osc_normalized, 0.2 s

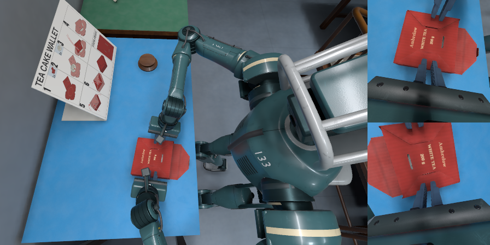R 398 -70 50, 27 26 -93, 96 -10 25, 11. L 414 64 49, 1 -60 -80, -99 11 -10, 12. Base. Camera 346 161 798, -6 -39 -92, -100 -1 7

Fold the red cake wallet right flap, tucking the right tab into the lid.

[-0.002, 0.005, 0.039, 0.000, 0.000, 0.000, 0.79, 0.000, 0.000, 0.000, 0.000, 0.000, 0.000, 0.79, 0.000, 0.000, 0.000]
